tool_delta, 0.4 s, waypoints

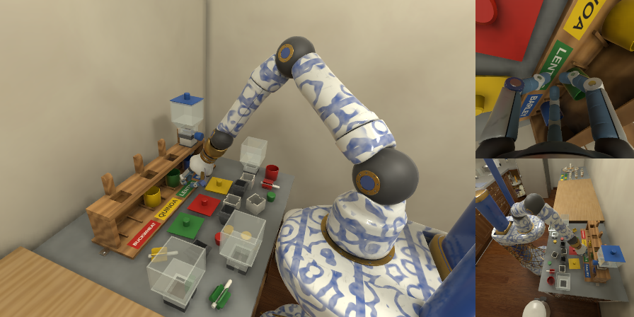R -146 563 753, -48 86 18, -80 -51 31, 17, tips 0 -17 146, 14 8 146, -15 8 146. Base. Camera 609, 4 51 86, 100 -7 0

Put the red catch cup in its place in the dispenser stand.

R472441432509500502499t500500500i500500500m500500500 B500500500
